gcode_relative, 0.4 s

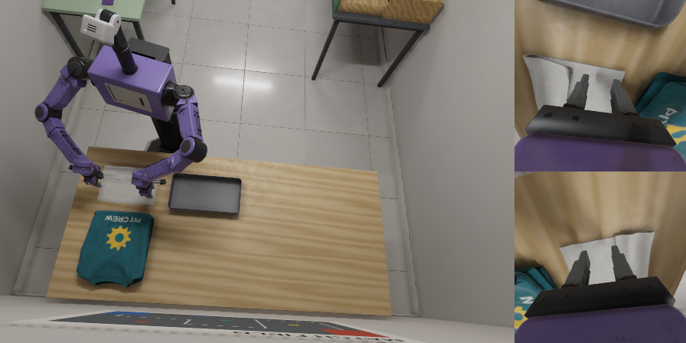R 468 -115 862, -1 0 -100, -97 -23 1, 41. L 447 158 863, 0 0 -100, 97 24 0, 42. Base. Camera 827 690 2479, -38 -1 -92, -27 96 10

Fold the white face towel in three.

T1 G91 G1 X35.2 Y8.4 Z-20.2
T2 G91 G1 X12.6 Y3.0 Z-19.7
